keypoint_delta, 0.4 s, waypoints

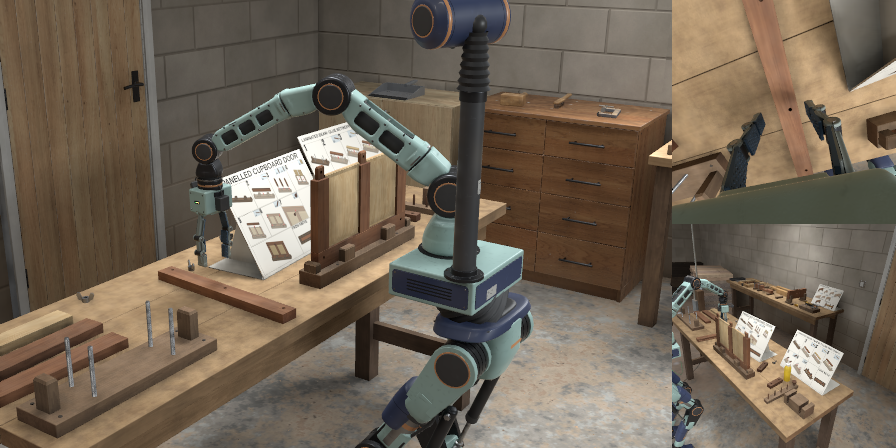R -313 789 2116, 1 100 0, 62 -1 78, 72. Base. Camera 905, 0 32 95, 100 0 0

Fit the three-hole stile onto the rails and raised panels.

R475548524498500500498501500 B500500500
